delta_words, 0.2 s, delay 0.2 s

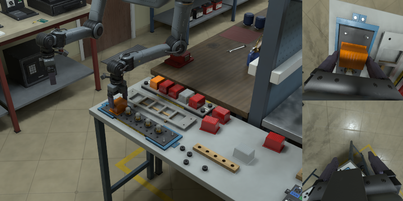R -521 946 1611, 0 100 0, -33 0 95, 94. L -186 1088 1587, 1 100 0, 69 -1 73, 85. Base. Camera 1154, -1 56 83, 100 1 0

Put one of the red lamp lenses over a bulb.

L right 10 up 33 near 5 ccw 2 open 6 B500500500
